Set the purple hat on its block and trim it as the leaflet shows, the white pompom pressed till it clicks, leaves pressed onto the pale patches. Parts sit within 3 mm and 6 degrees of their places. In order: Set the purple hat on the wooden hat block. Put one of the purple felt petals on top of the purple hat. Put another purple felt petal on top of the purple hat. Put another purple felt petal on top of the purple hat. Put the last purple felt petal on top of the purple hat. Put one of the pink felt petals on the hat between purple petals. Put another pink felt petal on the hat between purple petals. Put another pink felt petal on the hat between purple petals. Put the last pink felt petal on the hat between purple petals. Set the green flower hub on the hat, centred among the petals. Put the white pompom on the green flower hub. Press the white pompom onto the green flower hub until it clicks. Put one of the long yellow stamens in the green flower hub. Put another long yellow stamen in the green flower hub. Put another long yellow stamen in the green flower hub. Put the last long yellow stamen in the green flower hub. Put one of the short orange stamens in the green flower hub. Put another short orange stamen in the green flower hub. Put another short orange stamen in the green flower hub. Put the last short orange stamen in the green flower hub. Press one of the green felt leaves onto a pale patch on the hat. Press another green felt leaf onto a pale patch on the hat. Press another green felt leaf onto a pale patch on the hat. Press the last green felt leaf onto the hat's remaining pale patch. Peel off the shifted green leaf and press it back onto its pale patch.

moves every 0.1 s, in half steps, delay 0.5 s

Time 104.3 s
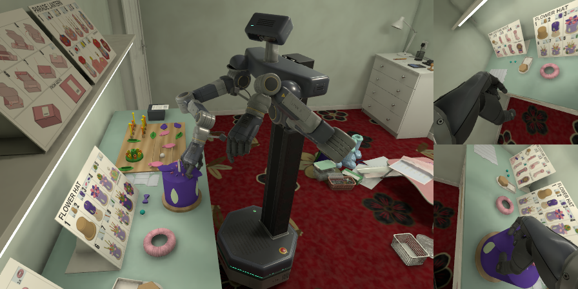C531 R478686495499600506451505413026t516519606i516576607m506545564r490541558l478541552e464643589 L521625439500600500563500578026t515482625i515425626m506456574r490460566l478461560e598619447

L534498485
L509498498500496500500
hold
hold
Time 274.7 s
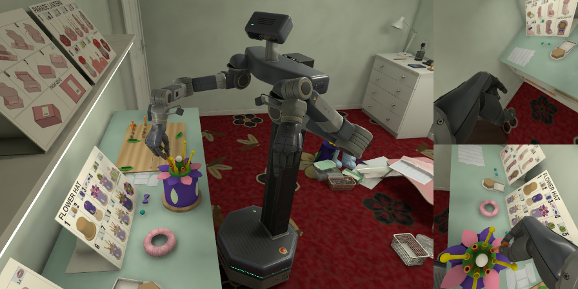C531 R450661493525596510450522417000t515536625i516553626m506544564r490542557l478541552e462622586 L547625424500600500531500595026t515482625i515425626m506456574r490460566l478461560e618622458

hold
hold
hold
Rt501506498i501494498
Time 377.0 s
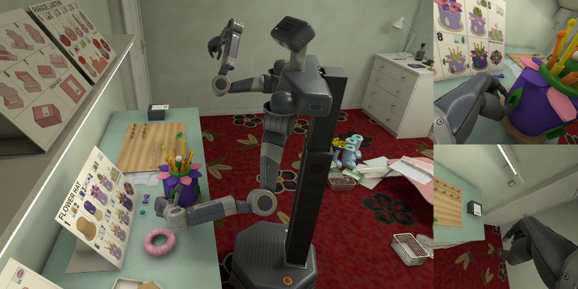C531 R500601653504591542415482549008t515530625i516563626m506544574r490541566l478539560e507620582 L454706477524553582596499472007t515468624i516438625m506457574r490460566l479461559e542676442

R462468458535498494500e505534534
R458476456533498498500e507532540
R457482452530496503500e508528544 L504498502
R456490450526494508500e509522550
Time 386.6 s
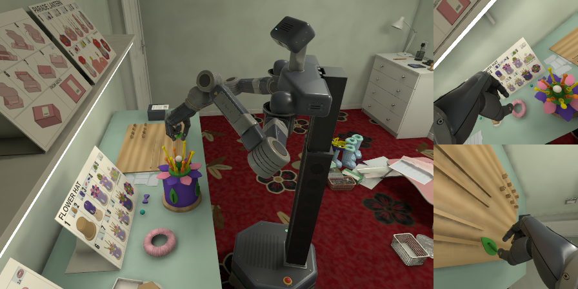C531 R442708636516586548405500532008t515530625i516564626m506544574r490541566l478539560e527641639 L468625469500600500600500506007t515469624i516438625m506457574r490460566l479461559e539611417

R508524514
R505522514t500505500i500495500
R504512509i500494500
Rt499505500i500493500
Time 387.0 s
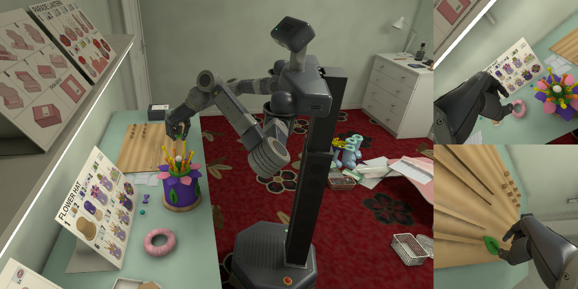C531 R443713639516587547405500532008t515530625i516564626m506544574r490541566l478539560e528644639 L468625469500600500600500506007t515469624i516438625m506457574r490460566l479461559e539611417

Rt499501499i500497499
Rt500503499i501496499m500500499r500500499l501500499
Rt500503500i500499500m499500500r500499501l501500500
Rt500502500i500497500m500500499r500499500l501500499
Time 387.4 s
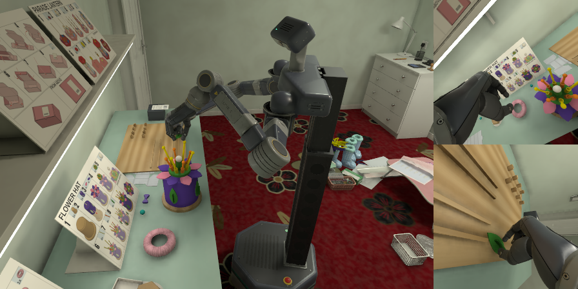C531 R443718642516587547405500532003t515534625i516560626m506544574r490541566l478539560e529646639 L468625469500600500600500506007t515469624i516438625m506457574r490460566l479461559e539611417

Rm500500498r500500499l500500499
R503500500t501502499i501496499r500500498l500500498
R503504500m500500498r500501498
R503506500r500501498
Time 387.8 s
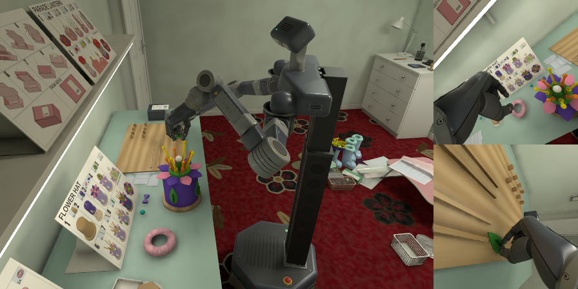C531 R443718642516587547405500532000t515537624i516556625m506544574r490541565l479539559e529646639 L468625469500600500600500506007t515469624i516438625m506457574r490460566l479461559e539611417

R503508500m500500499l500500499
hold
R503500500m500500499
R503490500e500490503
R501482502e498486504
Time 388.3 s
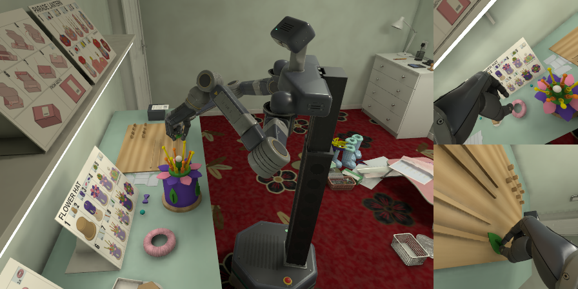C531 R443718642516587547405500532000t515537624i516554625m506544572r490540564l479540558e529646639 L468625469500600500600500506007t515469624i516438625m506457574r490460566l479461559e539611417

R503478498498500501500e502490506
R511468477489500505500e512490516
R518458454477502509500e522488526
R529462424464502512500e531500529
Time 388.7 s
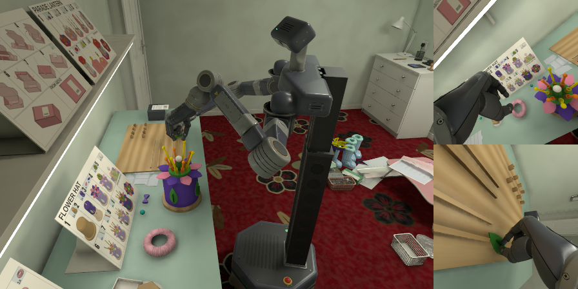C531 R443718641516587547405500532000t515537624i517554625m506544571r490541563l479540557e529646639 L468625469500600500600500506007t515469624i516438625m506457574r490460566l479461559e539611417

R538470400456500515500e536514526
R540476389453500514500e540526520
R539482387452500516500e535536511
R540486386452500516500e535544504
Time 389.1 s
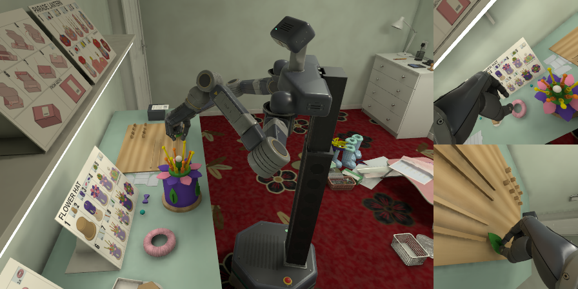C531 R444712638513590542405499532000t515537624i517554625m506544570r490541563l479540557e532643643 L468625469500600500600500506007t515469624i516438625m506457574r490460566l479461559e539611417

R539488387452500516500e534550495
R538492386452500516500e532556486
R538496386453500514500e535564480
R538496386453500514500e538570470
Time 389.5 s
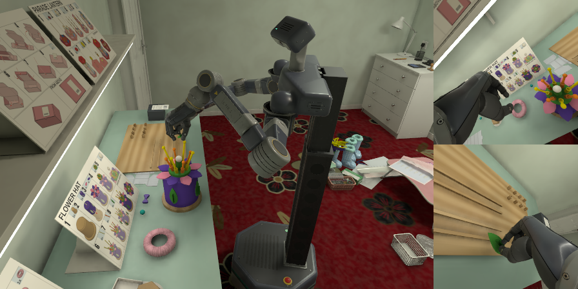C531 R452706614502599510405499532000t515537624i517554625m506544570r490541563l479540557e540648648 L468625469500600500600500506007t515469624i516438625m506457574r490460566l479461559e539611417

R536498387453500517500e542572462
R536502384453500517500e546576451
R535504382453500517500e551578438
R531506383453500517500
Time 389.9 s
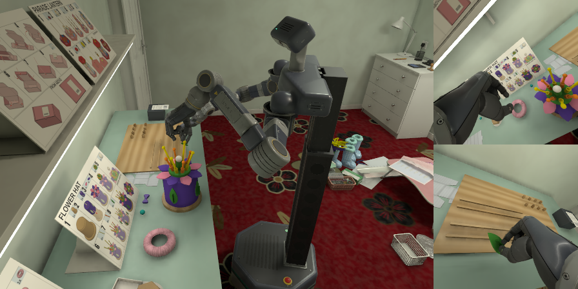C531 R460704587491596474405500533000t515537624i517554625m506544570r490541563l479540557e548661646 L468625469500600500600500506007t515469624i516438625m506457574r490460566l479461559e539611417

R528510385455500516500
R518514403461500514500
R510514426470500510500
R504510462484500505500
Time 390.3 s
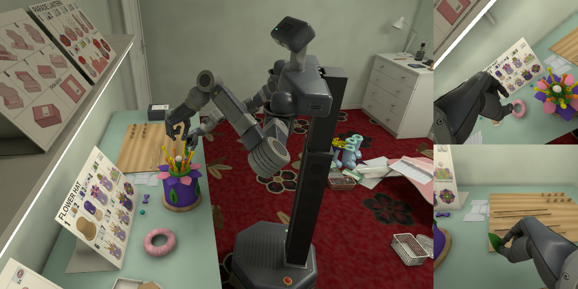C531 R467703560480579442406500533000t515537624i517554625m506544570r490541563l479540557e559678635 L468625469500600500600500506007t515469624i516438625m506457574r490460566l479461559e539611417

R504504492
hold
hold
hold
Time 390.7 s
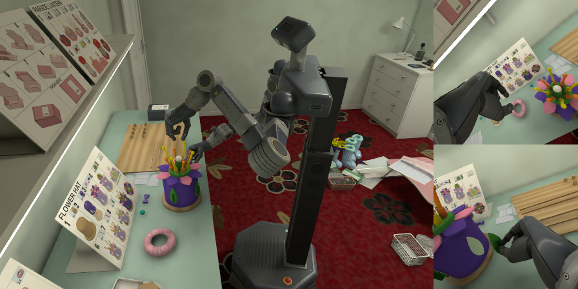C531 R471704537473556422406500533000t515537624i517554625m506544570r490541563l479540557e568689620 L468625469500600500600500506007t515469624i516438625m506457574r490460566l479461559e539611417

hold
R501500502
Re496498505
hold
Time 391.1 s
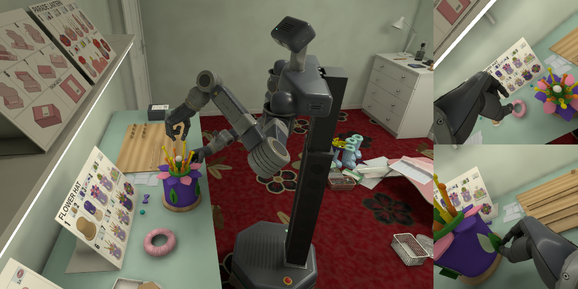C531 R472705532472550418406501533000t515537624i517554625m506544570r490541563l479540557e571691615 L468625469500600500600500506007t515469624i516438625m506457574r490460566l479461559e538611417

R502498503
hold
hold
Re491494512
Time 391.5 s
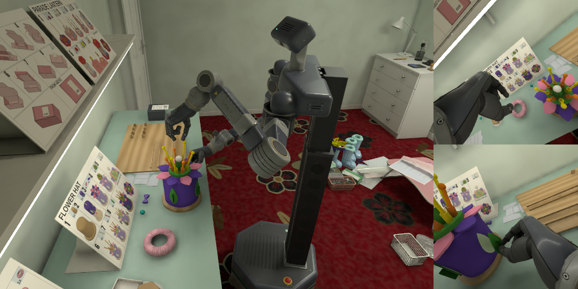C531 R472706532472550418406501533000t515537624i517554625m506544570r490541563l479540557e571691615 L468625469500600500600500506007t515469624i516438625m506457574r490460566l479461559e539611417

Re474484532
Re460474544
Re456470545
Re454466542
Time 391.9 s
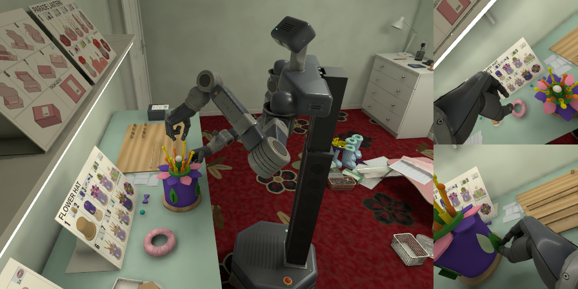C531 R472706532472550418406501533000t515537624i517554625m506544570r490541563l479540557e571691616 L468625469500600500600500506007t515469624i516438625m506457574r490460566l479461559e539611417

Re451462538
Re449458535
R503500500e446456532
Re444452529
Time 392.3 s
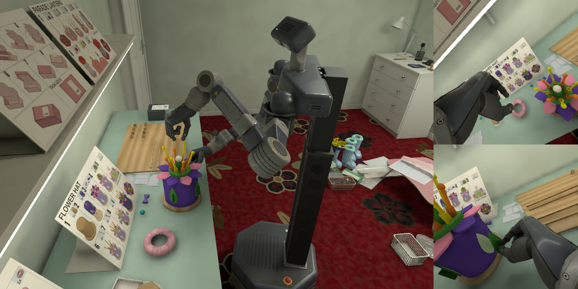C531 R472706532472550418406500533000t515537624i517554625m506544570r490541563l479540557e563686624 L468625469500600500600500506007t515469624i516438625m506457574r490460566l479461559e539611417

Re442446523
Re443444517
Re462462508
hold
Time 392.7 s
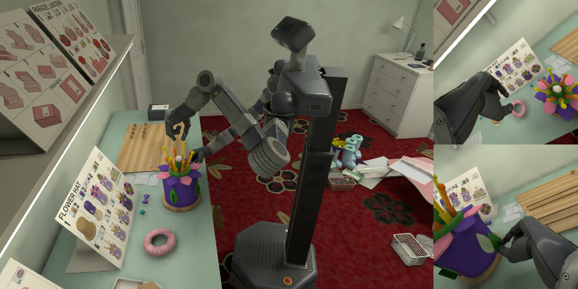C531 R472706532472550418406500533000t515537624i517554625m506544570r490541563l479540557e552677632 L468625469500600500600500506007t515469624i516438625m506457574r490460566l479461559e539611417

hold
R502498499
R495498484500502500500
R490500470e500530466
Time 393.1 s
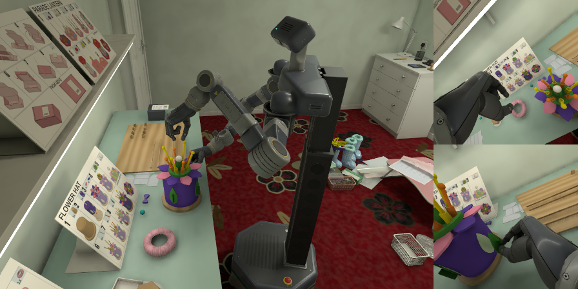C531 R472706532472550418406500533000t515537624i517554625m506544570r490541563l479540557e541667635 L468625469500600500600500506007t515469624i516438625m506457574r490460566l479461559e539611417

R492502469498502501500
R495500476
R495498484e500514480
R496498488e504516482
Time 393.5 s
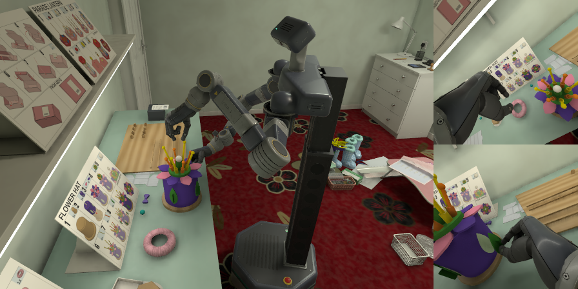C531 R471706531472550418406500533000t515537624i517554625m506544570r490541563l479540557e540667634 L468625469500600500600500506007t515469624i516438625m506457574r490460566l479461559e539611417

R498498487
R499498488
R500498493
hold
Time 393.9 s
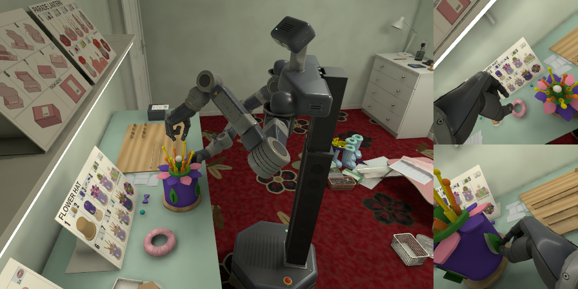C531 R469706525470549418406500534000t515537624i517554625m506544570r490541563l479540557e541673628 L468625469500600500600500506007t515469624i516438625m506457574r490460566l479461559e539611417

hold
hold
hold
R502498496
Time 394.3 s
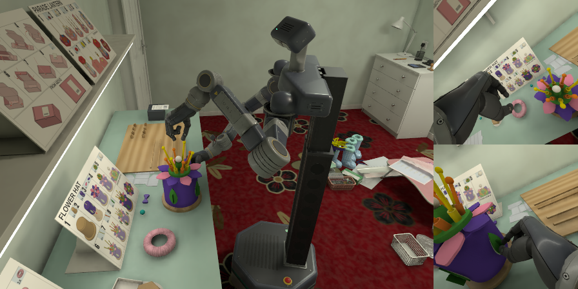C531 R468706522470549418406500534000t515537624i517554625m506544570r490541563l479540557e541674625 L468625469500600500600500506007t515469624i516438625m506457574r490460566l479461559e539611417

R501498494
R501498494500500500500
hold
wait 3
R502500496
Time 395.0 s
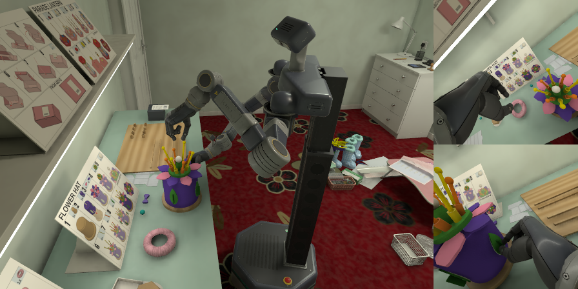C531 R468706522470549418406500535000t515537624i517554625m506544570r490541563l479540557e540674625 L468625469500600500600500506007t515469624i516438625m506457574r490460566l479461559e539611417

R502498499i500499500
Rt500501500
R502498499t500499500i500501500
Rt500498500i500502500
Rt501496500i500504500
Rt500495500i499505500
Rt501493500i499509500m500500502r500500502l500500501
Rt501493501i499509500l500500502
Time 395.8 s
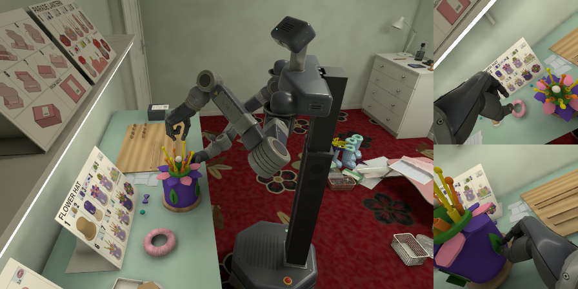C531 R468706522470550418406500535000t514537624i516554625m506544570r490541563l479540557e540674625 L468625469500600500600500506007t515469624i516438625m506457574r490460566l479461559e539611417

Rt501493501i499507500m500500502
Rt502494501i500502500m500500502r500499502
R504500499t502495501i500499500l500500501
R504500502
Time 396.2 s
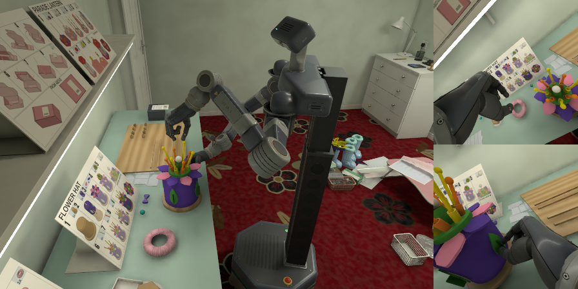C531 R468706522470550418406500535002t514534623i516557625m506544570r490541563l479540557e540674625 L468625469500600500600500506007t515469624i516438625m506457574r490460566l479461559e539611417

R504498505t501499501m500500501
R504498505t500504500
hold
R502500503
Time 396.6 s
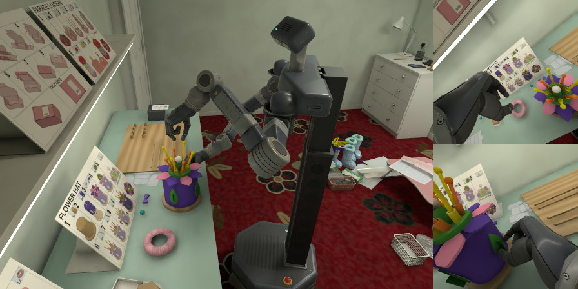C531 R468706522470550418406500535010t514529624i516564625m506544573r491540565l479540559e540674625 L468625469500600500600500506007t515469624i516438625m506457574r490460566l479461559e539611417

hold
R502498503
R507492512t499501500
R511484525
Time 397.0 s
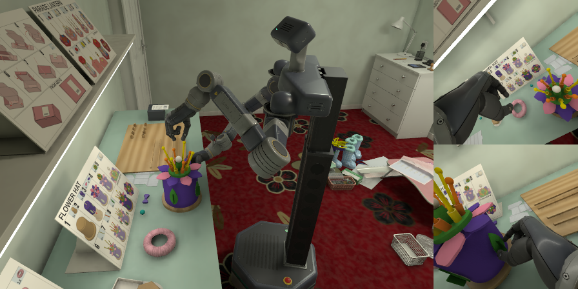C531 R468706522470549418406500534010t516529625i516563625m506544574r491540566l478540559e541674625 L468625469500600500600500506007t515469624i516438625m506457574r490460566l479461559e539611417

R512482531
R514482532e508482531
R513478545500494500500e506464548
R515472561500486500500e511444569
R518466586500478500500e523418589
